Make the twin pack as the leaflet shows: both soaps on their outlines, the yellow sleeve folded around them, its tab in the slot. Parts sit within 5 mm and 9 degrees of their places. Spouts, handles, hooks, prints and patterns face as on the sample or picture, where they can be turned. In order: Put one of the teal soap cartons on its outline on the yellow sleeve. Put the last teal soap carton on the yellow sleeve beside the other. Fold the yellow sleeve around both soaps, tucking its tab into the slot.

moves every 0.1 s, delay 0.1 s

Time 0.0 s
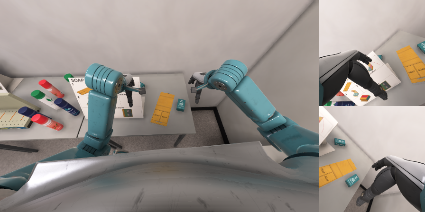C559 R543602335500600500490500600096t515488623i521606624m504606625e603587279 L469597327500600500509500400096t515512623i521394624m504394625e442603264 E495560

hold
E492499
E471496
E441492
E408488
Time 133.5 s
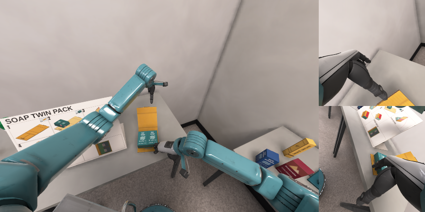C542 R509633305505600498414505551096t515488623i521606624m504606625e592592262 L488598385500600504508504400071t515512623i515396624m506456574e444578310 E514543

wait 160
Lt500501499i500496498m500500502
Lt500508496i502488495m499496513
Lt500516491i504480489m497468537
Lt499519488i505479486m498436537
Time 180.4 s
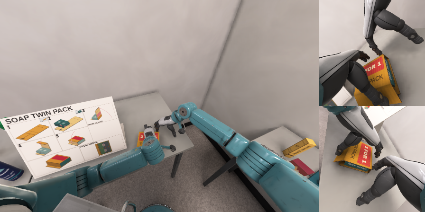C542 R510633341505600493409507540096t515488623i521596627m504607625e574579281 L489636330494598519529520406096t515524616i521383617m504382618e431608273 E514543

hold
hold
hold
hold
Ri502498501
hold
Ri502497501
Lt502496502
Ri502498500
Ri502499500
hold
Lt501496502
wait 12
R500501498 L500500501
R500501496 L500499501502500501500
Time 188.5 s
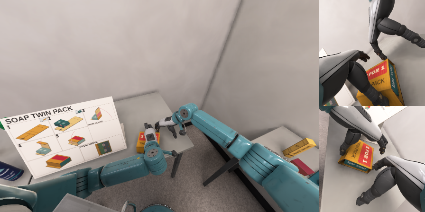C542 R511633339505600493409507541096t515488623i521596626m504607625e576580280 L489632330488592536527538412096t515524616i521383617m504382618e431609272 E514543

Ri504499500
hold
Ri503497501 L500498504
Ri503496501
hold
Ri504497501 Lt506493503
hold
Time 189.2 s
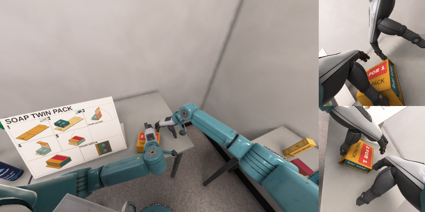C542 R511633339505600493409507541096t515488623i520596626m504607625e576580280 L489631330488592536527538412096t515523616i521383617m504382618e431609272 E514543

hold
Ri504498500
Ri504499500
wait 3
Lt505493503
hold
Ri504498501
hold
Ri504497501
Ri505498500 Lt505494503
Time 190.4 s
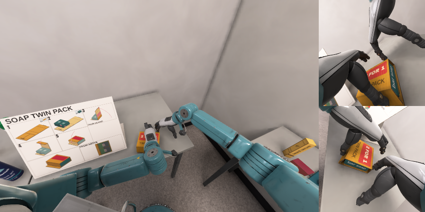C542 R511633339505600493409507541096t515488623i521596627m504607625e576580280 L489631330488592537527538412096t516524616i521383617m504382618e431609273 E514543

hold
Ri505499500
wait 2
Ri504498501
hold
Ri504497501
Lt505492503
hold
Ri503498500
Ri503499500
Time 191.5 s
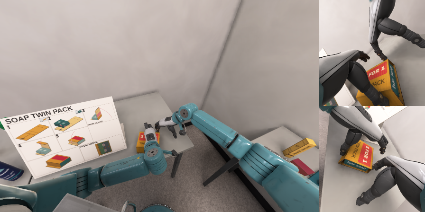C542 R511633339505600493409507541096t515488623i521596627m504607625e576580280 L489631330488592537527538412096t515524616i521383617m504382618e431609273 E514543

hold
Ri503498501
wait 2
Ri504499500
hold
Ri504500500
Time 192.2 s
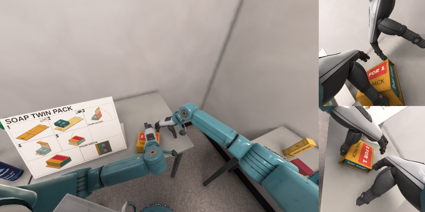C542 R511633339505600493409507541096t515488623i521597626m504607625e576580280 L489631330488592537527538412096t515524616i521383617m504382618e431609273 E514543

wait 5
Ri504500500 Lt504493504
hold
hold
hold
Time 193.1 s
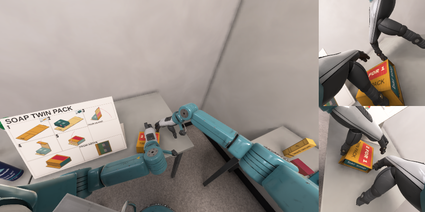C542 R511633339505600493409507541096t515488623i521598626m504607625e576580280 L489631331488592537527538412096t515524617i521383617m504382618e431609273 E514543

Lt504492503
Lt503492503
Ri503499500 Lt504492503
hold
Ri503498501 Lt505493503
hold
Ri503497501
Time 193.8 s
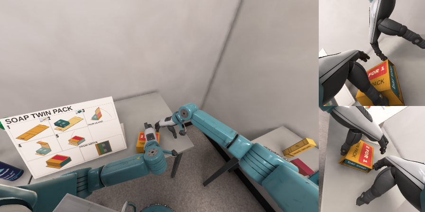C542 R511633339505600493409507541096t515488623i521598626m504607625e576580280 L489631331488592537527538412096t515524617i521383617m504382618e431609273 E514543

hold
Ri504498500
hold
Lt505493502
Ri503497501
Ri503496501
hold
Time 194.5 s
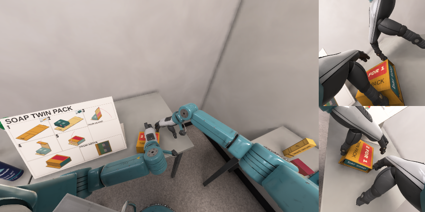C542 R511633339505600493409507541096t515488623i521598626m504607625e576580280 L489631331488592537527538412096t515523616i521383617m504382618e431609273 E514543

Ri504497501
Lt504495503
hold
hold
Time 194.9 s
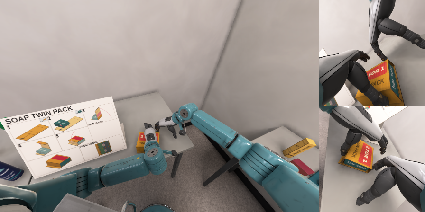C542 R511633339505600493409507541096t515488623i521597626m504607625e576580280 L489631331488592537527538412096t515523617i521383617m504382618e431609273 E514543

Ri503498500
hold
Ri503499500
Ri503497501
hold
Lt505494502
Ri503498500
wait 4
Ri502497501 Lt504495503
Ri502496501
hold
hold
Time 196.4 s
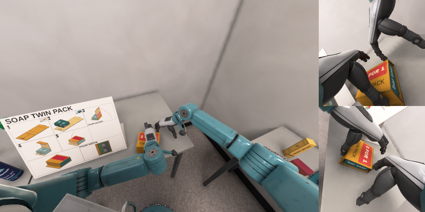C542 R510633339505600493409507541096t515488623i521597626m504607625e576580280 L489631331488592537527539412096t515524617i521383617m504382618e431609273 E514543

Ri503496501
hold
Lt504494502
Ri503495501
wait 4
Ri503496501
Ri503497501
hold
Ri503498500
Ri503499500
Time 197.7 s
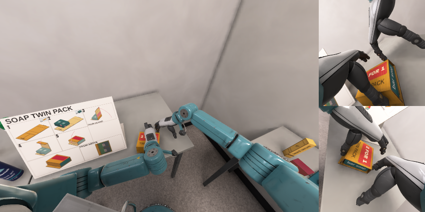C542 R510633339505600493409507540096t515488623i521595627m504607625e576580280 L489631331488592537527538412096t515524616i521383617m504382618e431609273 E514543

hold
Ri503498501
hold
Ri503499500
hold
Ri503500500
Lt504495503
hold
Ri503500500
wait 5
Lt504493502
hold
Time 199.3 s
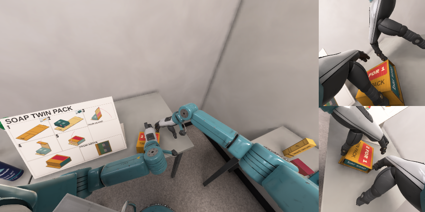C542 R511633339505600493409507540096t515488623i521597626m504607625e576580280 L489631331488592537527539412096t515525617i521383617m504382618e431609273 E514543

hold
hold
Ri503499500
hold
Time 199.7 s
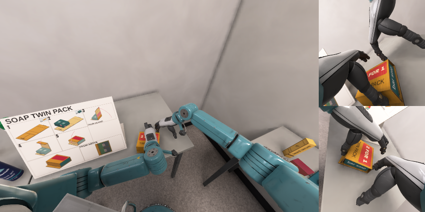C542 R511633339505600493409507541096t515488623i521597626m504607625e576580280 L489631331488592537527539412096t515523616i521383617m504382618e431609273 E514543

hold
hold
Lt504496503
Ri503498501
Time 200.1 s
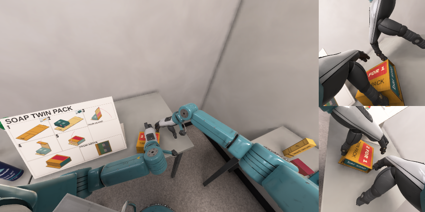C542 R511633339505600493409507541096t515488623i521597626m504607625e576580280 L489631331488592537527538412096t515523616i521383617m504382618e431609273 E514543

hold
Ri503498501
Lt503494502
Lt502494502
Lt503494502
Lt504494502
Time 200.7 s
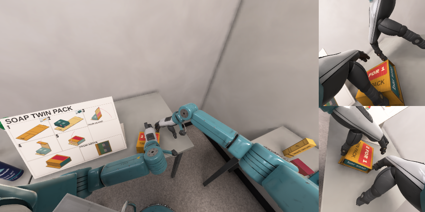C542 R510633339505600493409507540096t515488623i521596627m504607625e576580280 L489631331488592537527539412096t515524616i521383617m504382618e431609273 E514543

Ri503499500
Ri504500500
hold
hold
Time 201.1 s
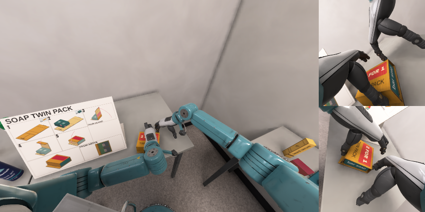C542 R511633339505600493409507541096t515488623i521597626m504607625e576580280 L489631331488592537527539412096t515523616i521383617m504382618e431609273 E514543

hold
Ri503500500 Lt504496503
hold
hold
Lt504495502
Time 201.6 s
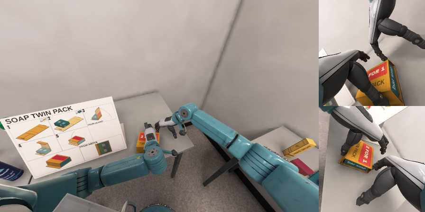C542 R511633339505600493409507540096t515488623i521597626m504607625e576580280 L489631331488592537527539412096t515525617i521383617m504382618e431609273 E514543

Lt502494502
Lt503494502
Ri503499500 Lt504494502
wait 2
Ri503497501
